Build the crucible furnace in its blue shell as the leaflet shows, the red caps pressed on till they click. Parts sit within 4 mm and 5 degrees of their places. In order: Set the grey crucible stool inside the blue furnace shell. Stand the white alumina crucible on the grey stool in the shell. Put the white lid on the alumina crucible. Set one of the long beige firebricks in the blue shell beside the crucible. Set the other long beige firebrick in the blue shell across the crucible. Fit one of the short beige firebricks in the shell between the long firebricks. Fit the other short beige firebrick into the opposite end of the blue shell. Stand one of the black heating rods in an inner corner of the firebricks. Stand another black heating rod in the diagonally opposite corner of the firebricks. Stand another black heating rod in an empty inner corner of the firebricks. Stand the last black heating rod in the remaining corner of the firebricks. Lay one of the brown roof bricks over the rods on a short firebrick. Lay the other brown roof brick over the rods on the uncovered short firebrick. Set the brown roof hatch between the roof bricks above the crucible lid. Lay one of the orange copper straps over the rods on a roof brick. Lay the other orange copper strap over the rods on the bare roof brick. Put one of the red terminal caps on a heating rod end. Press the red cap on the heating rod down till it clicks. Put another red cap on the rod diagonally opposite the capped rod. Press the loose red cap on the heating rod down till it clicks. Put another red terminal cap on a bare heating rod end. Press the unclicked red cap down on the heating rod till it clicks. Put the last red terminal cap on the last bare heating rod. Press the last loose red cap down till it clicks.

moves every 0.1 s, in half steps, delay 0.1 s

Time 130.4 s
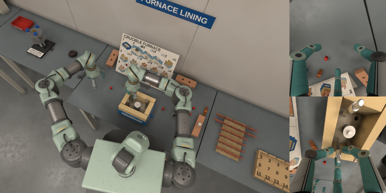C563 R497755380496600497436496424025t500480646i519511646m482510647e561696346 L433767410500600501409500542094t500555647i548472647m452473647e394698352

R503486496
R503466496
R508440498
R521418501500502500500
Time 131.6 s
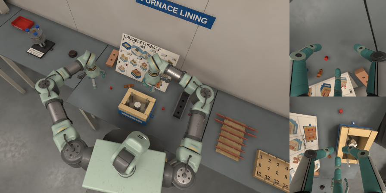C563 R528738385497600499425497434026t500479646i518511647m482511647e582685341 L433767410500600501409500542094t500555647i548472647m452473647e394698352

R644498518501526497500e576502464
R644498518501526497500e569496463
R644498518501526497500
R644498518501526497500
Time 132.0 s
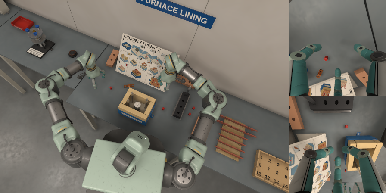C563 R550738388498600499416498445026t500479646i518511647m482511647e595685335 L433767410500600501409500542094t500555647i548472647m452473647e394698352

R644500518501524497500
R644502518501524497500
R639508518501522497500
R634512516502520499500
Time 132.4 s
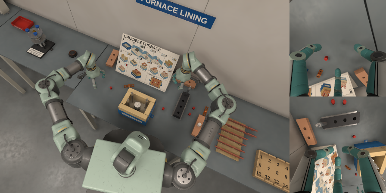C563 R573738392499600500410499457026t500479646i518511647m482511647e604684329 L433767410500600501409500542094t500555647i548472647m452473647e394699352

R614518512502516499500
R586524508
R554522505501506497500
R527514500
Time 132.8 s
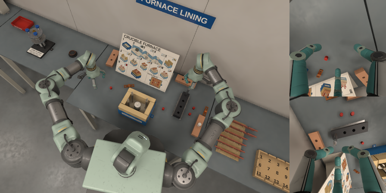C563 R591742394499600500406499465026t500479646i518511647m482511647e609685325 L433767410500600501409500542094t500555647i548472647m452473647e394699352

hold
hold
hold
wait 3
R499498498
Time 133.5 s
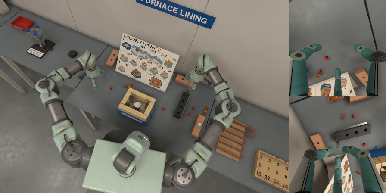C563 R593743394500600500406500466026t500479646i518511647m482511647e610686325 L433767410500600501409500542094t500555647i548472647m452473647e394699352

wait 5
R498498496
hold
hold
hold
R498510496
R496524497498502501500
R496538497
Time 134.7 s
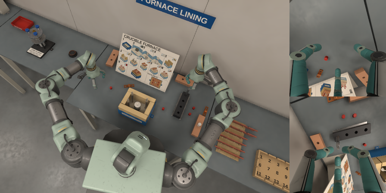C563 R593743394500600500406500466026t500479646i518511647m482511647e610686325 L433767410500600501409500542094t500555647i548472647m452473647e394699352

R498546496
R498548496
R500544496
R500536496
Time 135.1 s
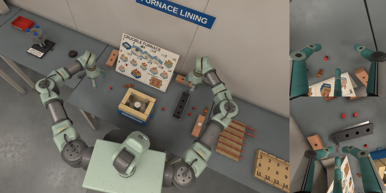C563 R592750394500600499406500466026t500479646i518511647m482511647e609691325 L433767410500600501409500542094t500555647i548472647m452473647e394699352

R501526497
R498516496
hold
hold
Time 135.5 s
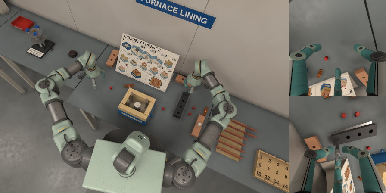C563 R592756394500600499406500467026t500479646i518511647m482511647e609694325 L433767410500600501409500542094t500555647i548472647m452473647e394699352

hold
R501498497
hold
Rt500504500i496497500m505497500
hold
Rt500504500i496497500
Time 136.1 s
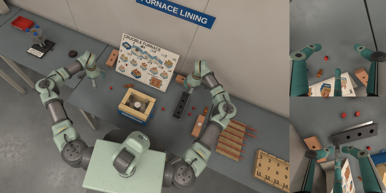C563 R592756394500600500406500467023t500481646i517510647m483510647e609694325 L433767410500600501409500542094t500555647i548472647m452473647e394699352

Rt500504501i495497500m505497500
Rt500504501i495498500m505497500
Rt500505500i495498500m505497500
Ri497499500
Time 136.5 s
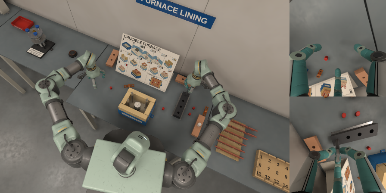C563 R592756394500600500406500467012t500485647i512507647m488507647e609694325 L433767410500600501409500542094t500555647i548472647m452473647e394699352

Rt500510494i487493492m513493492
Rt500519489i476486482m524486482
Rt500526483i469481472m531482472
Rt500525484i470482474m530482474
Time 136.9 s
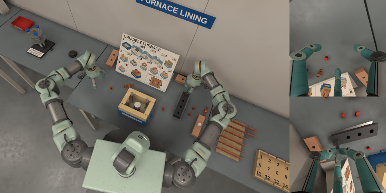C563 R592756394500600500406500466008t500488646i510506646m490506646e609694325 L433767410500600501409500542094t500555647i548472647m452473647e394699352

hold
R500486496m529483475
R501470497
R501450497
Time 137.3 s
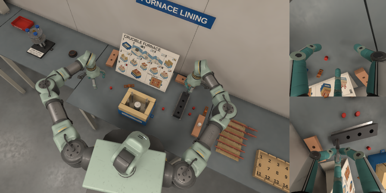C563 R592756394500600500406500466007t500488646i510506646m491505646e609694325 L433767410500600501409500542094t500555647i548472647m452473647e394699352

R499434498
R498420496500496500500
R498406496500492500500
R495392494500486500500
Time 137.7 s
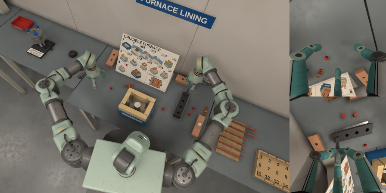C563 R592746394500600500406500466007t500488646i510506646m491505646e609689325 L433767410500600501409500542094t500555647i548472647m452473647e394699352

R487376491500478500500
R476364487501472502500
R465360481500466500500
R450364475500464500500
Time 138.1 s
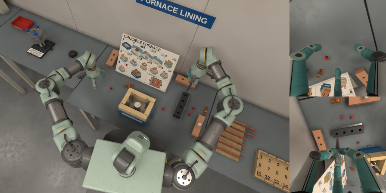C563 R590727393500600500411500455007t500488646i510506646m491505646e608677325 L433767410500600501409500542094t500555647i548472647m452473647e394699352

R433374466500460500500
R416390458500458500500
R399410451500456500500
R387434443498456501500
